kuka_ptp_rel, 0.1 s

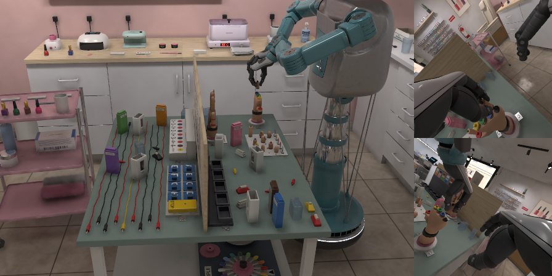R joints 49 75 -90 129 -24 -25 101, 385 -196 207, 28 36 -89, 84 36 41, 58, tips 15 10 124, 21 83 125, 4 83 125. L joints 67 7 -92 104 27 -96 95, 404 -47 202, 0 -1 -100, -100 0 0, 9, tips 15 -33 124, 21 -58 125, 4 -57 125. Torso joints 417. Base. Camera 765 1960 921, -5 -89 -45, -100 5 0

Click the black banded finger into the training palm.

R: PTP_REL {A1 -0.03, A2 0.03, A3 0.01, A4 0.02, A5 -0.05, A6 0.00, A7 0.03}
R: GRIP(58.5)
L: PTP_REL {A1 -0.17, A2 -0.38, A3 -0.85, A4 0.06, A5 -1.35, A6 -0.37, A7 0.62}
L: GRIP(0.0)
